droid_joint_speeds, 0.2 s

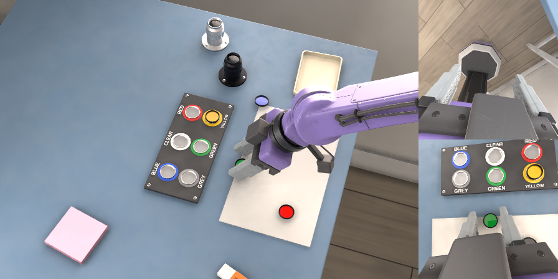R joints 144 -14 -28 102 46 -24 -4, 594 -414 22, 47 -30 -83, -54 -84 0, 40. L joints 132 11 82 87 93 114 -144, 405 -41 172, 0 0 -100, 0 -100 0, 94. Torso joints 598. Camera 874 168 1077, -19 -51 -84, -93 37 -1

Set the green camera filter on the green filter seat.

[-0.01, 0.01, -0.01, -0.02, 0.00, -0.04, 0.02, 0.74, 0.00, 0.00, 0.00, 0.00, 0.00, 0.00, 0.00, 0.00, 0.000]
